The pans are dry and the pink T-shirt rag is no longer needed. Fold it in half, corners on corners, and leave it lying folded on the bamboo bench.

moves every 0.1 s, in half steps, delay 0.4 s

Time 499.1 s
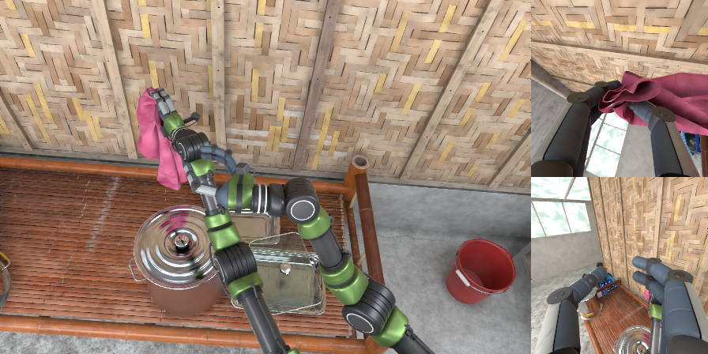C553 R484700407422496563563500578035t500473646i512526647m488526646e588766353 L442759513447470579483595525000t500506644i512494647m488492648e507800396

L496574509489498493500
L499566505492498493500
L500544500
hold
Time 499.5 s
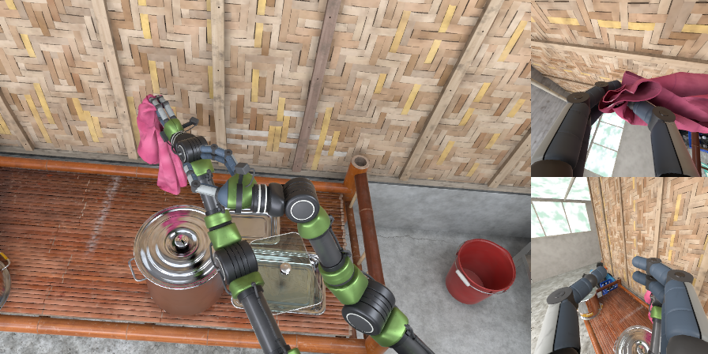C553 R484700407422496563563500578035t500473646i512526647m488526646e588766353 L440772518445475580486597521000t500506644i512494647m488492648e508799396

hold
hold
hold
hold
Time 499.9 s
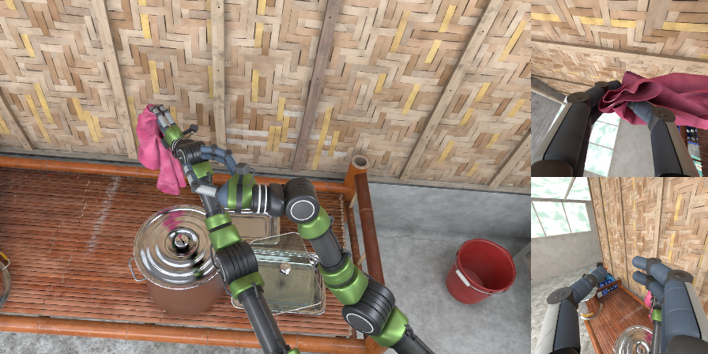C553 R484700407422496563563500578035t500473646i512526647m488526646e588766353 L439780519444479580488598518000t500506644i512494647m488492648e508801396

R504502495 L504498495
R504508495e501506502 L504504495e500498500
R504518495e503516501 L504516495e500508500
R505530497e504526500 L504530495e500522500
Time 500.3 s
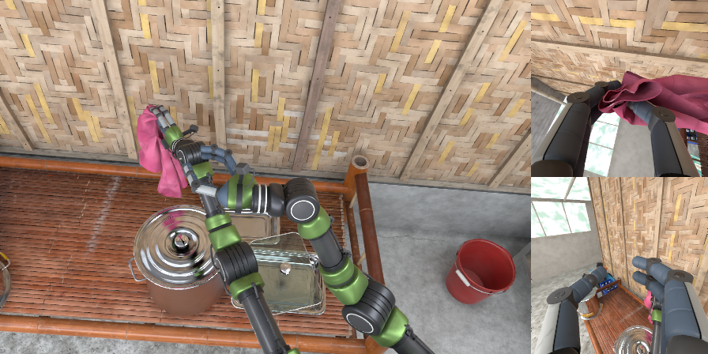C553 R484700407422496563563500578035t500473646i512526647m488526646e588766353 L439780519444479580488598518000t500506644i512494647m488492648e508801396

R505542497e503538501 L503542494e500536500
R505554497e501552502 L503552494e500550500
R504564495e496568505 L503562494500500500500e500562500
R504566495e496572505 L503564494e500564500
